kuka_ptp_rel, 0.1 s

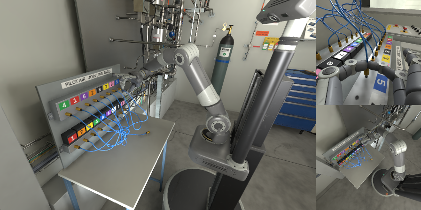R joints -9 30 -36 93 -54 -127 96, 637 80 1030, 14 93 -33, -3 34 94, 0, tips 0 -15 159, 30 95 177, 0 7 161, -30 102 174. Torso joints 561. Camera 97 750 1353, 36 -82 -45, -90 -43 6

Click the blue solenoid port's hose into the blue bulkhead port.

PTP_REL {A1 0.35, A2 0.08, A3 0.18, A4 -0.31, A5 0.09, A6 -0.24, A7 0.28}
SET_thumb({thumb_x 0.0, thumb_y 0.9, thumb_z -0.4})
